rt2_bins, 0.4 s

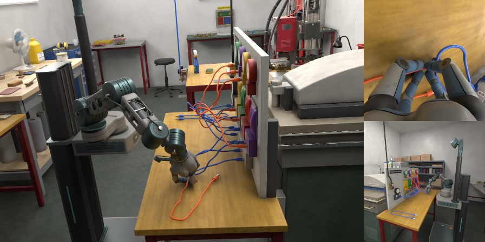R 430 -287 824, 10 52 -85, 81 46 37, 11, tips 0 -16 158, 14 0 158, 0 15 157, -16 0 158. Base. Camera 522 -1462 1522, -8 93 -36, 100 6 -7

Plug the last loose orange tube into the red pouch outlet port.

0 128 128 128 128 128 128 255 128 126 128 123 128 128 128 123 128 127 128 128 128 128 128
